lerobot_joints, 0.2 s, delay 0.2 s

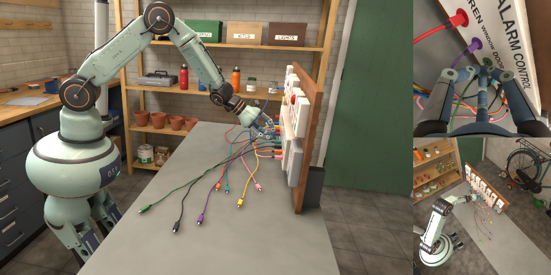R joints -22 36 102 48 -25 24, 658 193 101, 81 1 -59, 31 -85 42, 5, tips 0 -13 146, 4 2 145, -12 8 146. Torso joints 291. Base. Camera 621 -855 477, -19 91 -36, 98 22 3
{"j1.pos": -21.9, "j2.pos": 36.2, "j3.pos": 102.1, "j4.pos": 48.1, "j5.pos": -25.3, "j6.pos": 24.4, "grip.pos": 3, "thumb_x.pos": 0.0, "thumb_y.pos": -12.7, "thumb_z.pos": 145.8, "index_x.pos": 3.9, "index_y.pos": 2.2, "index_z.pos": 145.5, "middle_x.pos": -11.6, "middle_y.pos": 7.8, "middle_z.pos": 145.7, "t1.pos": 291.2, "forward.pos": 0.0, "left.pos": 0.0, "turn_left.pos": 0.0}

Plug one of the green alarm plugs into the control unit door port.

{"j1.pos": -21.5, "j2.pos": 37.4, "j3.pos": 100.1, "j4.pos": 47.6, "j5.pos": -25.1, "j6.pos": 24.4, "grip.pos": 0, "thumb_x.pos": -1.0, "thumb_y.pos": -6.2, "thumb_z.pos": 142.6, "index_x.pos": 2.9, "index_y.pos": 1.7, "index_z.pos": 145.1, "middle_x.pos": -5.4, "middle_y.pos": 0.2, "middle_z.pos": 141.5, "t1.pos": 291.2, "forward.pos": 0.0, "left.pos": 0.0, "turn_left.pos": 0.0}
